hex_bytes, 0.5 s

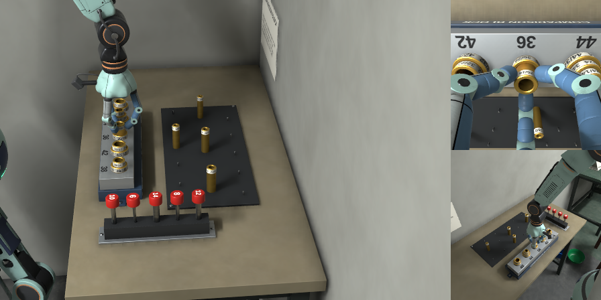R -248 937 1572, 0 100 0, 41 0 91, 23, tips 0 -19 147, 17 10 147, -17 10 147. Base. Camera 1028, 1 54 84, 100 -1 0

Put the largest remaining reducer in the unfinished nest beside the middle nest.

46B77665E800800800C638007D180382A8137F87D9806803800800800
